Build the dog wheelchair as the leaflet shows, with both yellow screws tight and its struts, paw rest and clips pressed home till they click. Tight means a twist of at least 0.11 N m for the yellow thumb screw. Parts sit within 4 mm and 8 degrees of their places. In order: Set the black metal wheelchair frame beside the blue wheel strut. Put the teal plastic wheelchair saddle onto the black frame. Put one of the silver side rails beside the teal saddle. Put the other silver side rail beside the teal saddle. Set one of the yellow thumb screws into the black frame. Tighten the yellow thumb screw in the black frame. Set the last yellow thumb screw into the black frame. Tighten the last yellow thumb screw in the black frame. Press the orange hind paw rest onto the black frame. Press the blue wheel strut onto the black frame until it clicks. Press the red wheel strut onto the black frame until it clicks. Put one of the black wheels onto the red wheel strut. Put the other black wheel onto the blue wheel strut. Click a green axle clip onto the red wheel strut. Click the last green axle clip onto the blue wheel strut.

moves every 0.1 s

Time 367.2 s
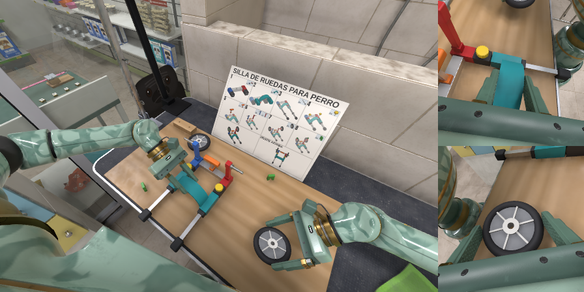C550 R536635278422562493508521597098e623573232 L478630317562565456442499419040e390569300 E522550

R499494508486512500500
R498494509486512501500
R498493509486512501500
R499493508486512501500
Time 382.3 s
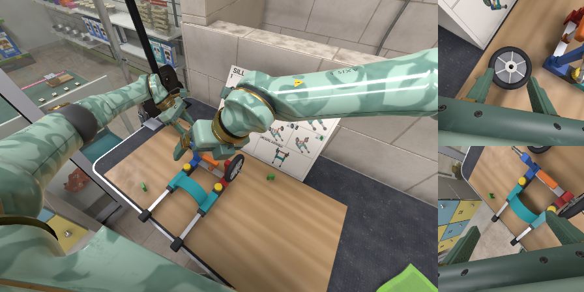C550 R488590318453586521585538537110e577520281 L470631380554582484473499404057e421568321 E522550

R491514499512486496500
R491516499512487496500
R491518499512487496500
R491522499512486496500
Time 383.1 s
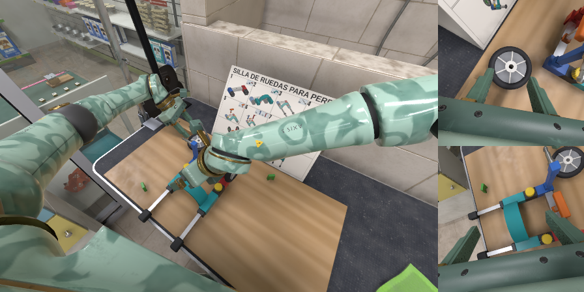C550 R481608318453582532566509574110e566528285 L470631380554582484473499404057e421568321 E522550

R495519500507494498500e493513502
R498510499503497499500
hold
hold
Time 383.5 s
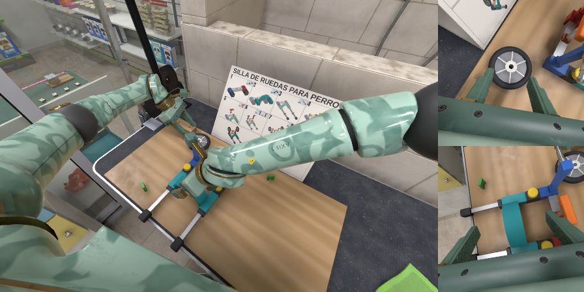C550 R479616318453581535560500580110e563532286 L470631380555582484473499404057e421568321 E522550

hold
R498505501501500500460 L500499499500500500540
R496512502501499500460e500518501 L500499499501500500540
R495520504500499500460e500528501 L501501499501499500536
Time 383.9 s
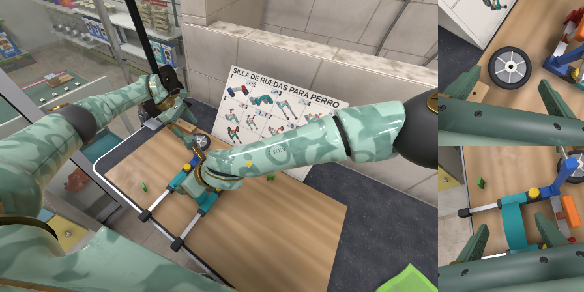C550 R478619319452581535559500581068e563535286 L470631380554583485473500404097e420568321 E522550

R494524505500500501489e499532500 L503503499
R494522504e500531498 L506509498
R496518502 L510515496500501499500
R498512501 L513519495
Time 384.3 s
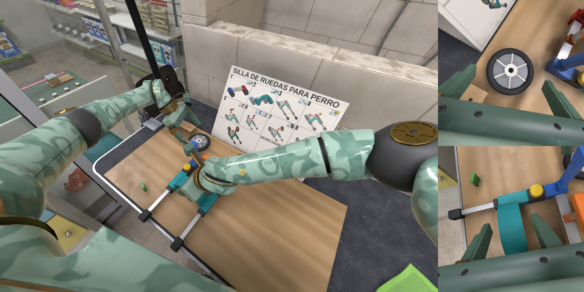C550 R476629320452581535559500581066e562548286 L474636379555582485473500404110e422570321 E522550

R498508501 L514520495
L512517496
L509514496
L506510497
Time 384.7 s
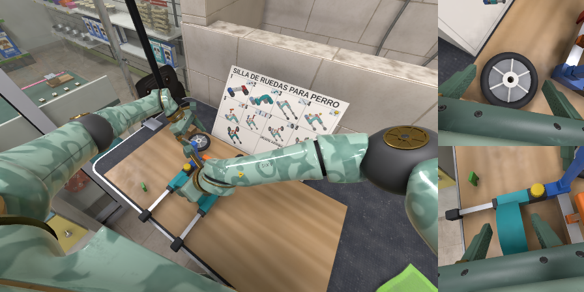C550 R476630321452581535559500581066e562549285 L478643377555582485473500404110e427574320 E522550

L504506498
hold
L500500500
hold
hold
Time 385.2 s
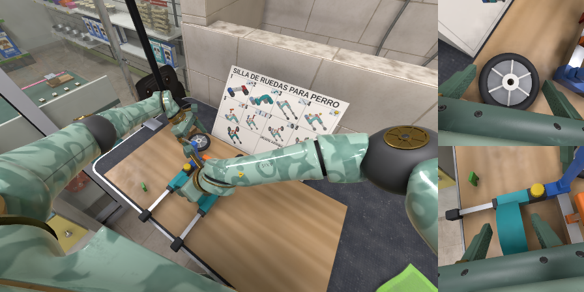C550 R476630321452580535559500581066e562549285 L479645377555582485473500404110e429575320 E522550

R500500499500500500460 L500499500500500500460
R500500499500500500460 L500499500500500500460
R500500500500500500460 L500499499500500500460
R500500500500500500490 L500499499500500500490
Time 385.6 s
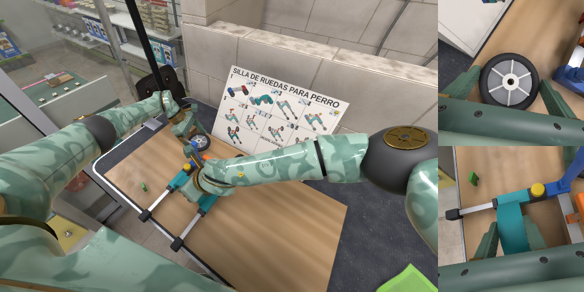C550 R476630321452580535559500581039e562550285 L479645377555582485473500404098e429575320 E522550

R500500500500500500490 L500500500500500500490
R500500500500500500490 L500500500500500500490
hold
hold
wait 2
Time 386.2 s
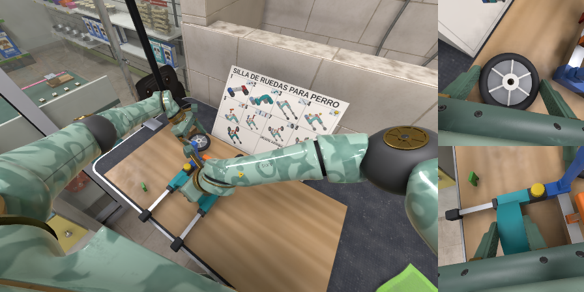C550 R476630321452580535559500581039e562550285 L479645377555582485473500404098e429575320 E522550

L500494500
L500487500500499500500
L500478503498497500500
R500500499 L500471507496494500500
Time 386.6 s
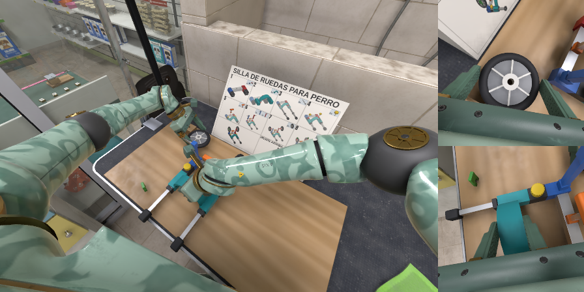C550 R476630321452580535559500581039e562550285 L479640378555582485475499403098e426573321 E522550

L500469512493490501500
L501471514491487501500
L502474515490485501500
L501476514489484501500
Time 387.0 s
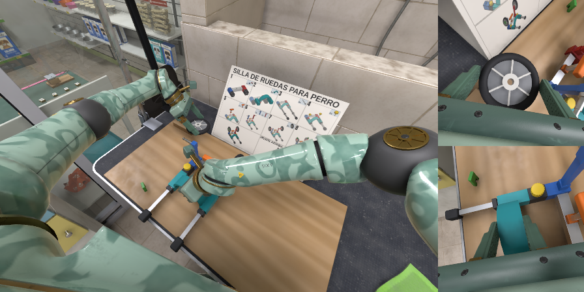C550 R476630321452580535559500581039e562550285 L479626384558580485496485401098e428567324 E522550

L500479511489484501500
L499482509490484501500
L499484508490484500500
L498484507490484500500
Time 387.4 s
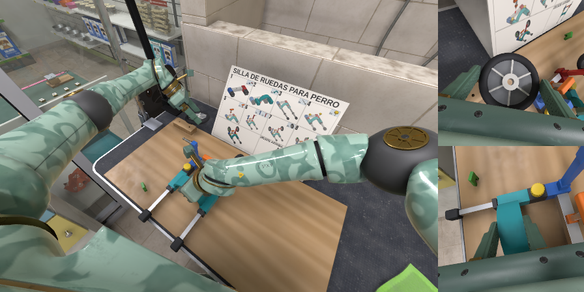C550 R476630321452580535559500581039e562550285 L479619388561578487520469407098e430563326 E522550

L498484505489484500500
L496483503489484500500
L495482502489485499500
L493481500489485498500
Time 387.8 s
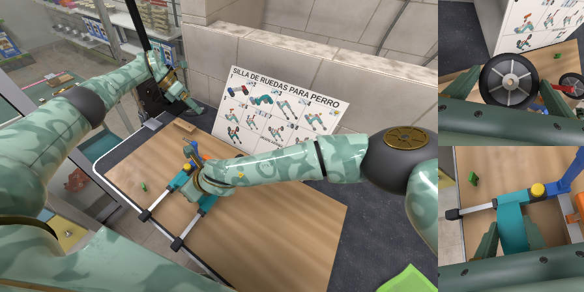C550 R476630321452580535559500581039e562550285 L477611390564576489540454421098e427561326 E522550

L492480497488486498500
L489479494487487497500
L486477489486488496500
L483476483486489495500
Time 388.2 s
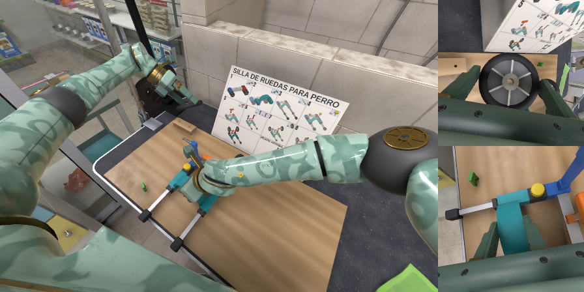C550 R476630321452580535559500581039e562550285 L472602386570570488552438441098e418559323 E522550

L480475478485491493500
L478477475484493492500
L478481473483494492500
L480485472483495493500
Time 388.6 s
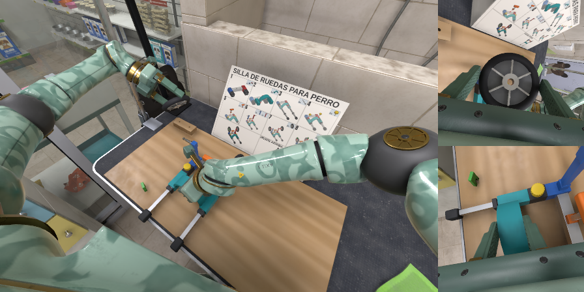C550 R476630321452580535559500581039e562550285 L463593376579558481549421464098e404559317 E522550

L483491474483494493500
L486497477483493494500
L488502479483492494500
L490505482484491495500
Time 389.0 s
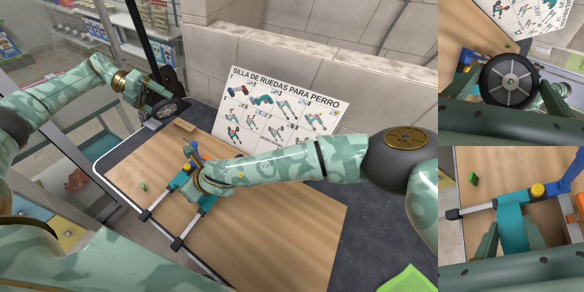C550 R476630321452580535559500581039e562550285 L457593366586545478544411490098e395561309 E522550

L493509484484490496500
L494512485485490496500
L495516485485489496500
L496520484485489497500
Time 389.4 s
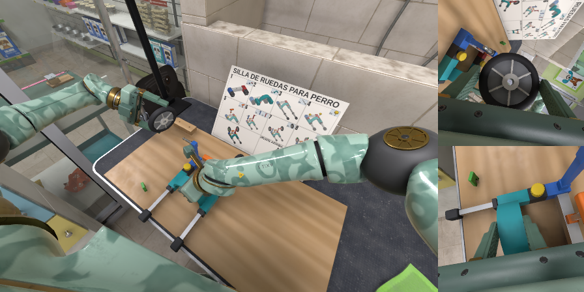C550 R476630321452580535559500581039e562550285 L455599360592535483538409518098e388563302 E522550

L496524483485489497500e488508482
L496526482487490497500
L497522485490492497500
L498515489494495498500
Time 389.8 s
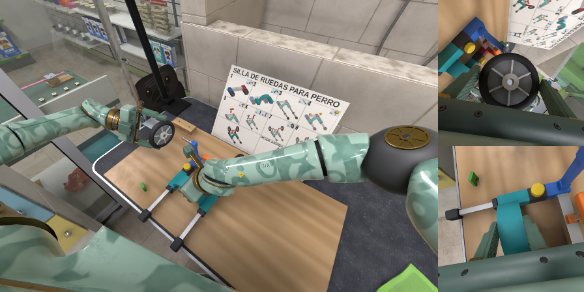C550 R476630321452580535559500581039e562549285 L453609353595529490530413538098e384565294 E522550

L499508494497498500500
hold
hold
hold
L504504506
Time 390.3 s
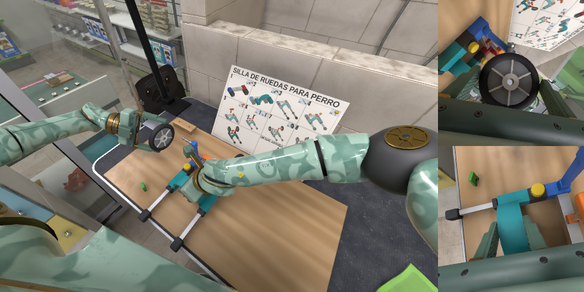C550 R476630321452580535559500581039e562549285 L453610352595529491530413540098e383565293 E522550

L509510513500499500500
L514517520500498500500
L517520523
L518518520501498501500
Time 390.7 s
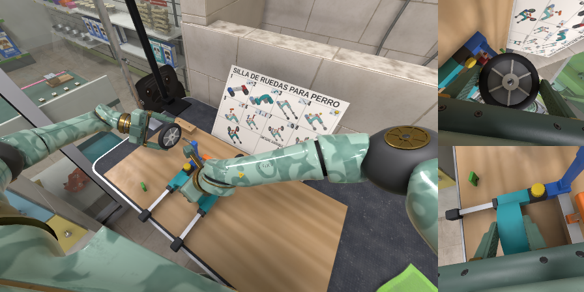C550 R476630321452580535559500581039e562549285 L458616360596528492529413541098e392573299 E522550

L517514514
L512508507
L507504503
L503502501
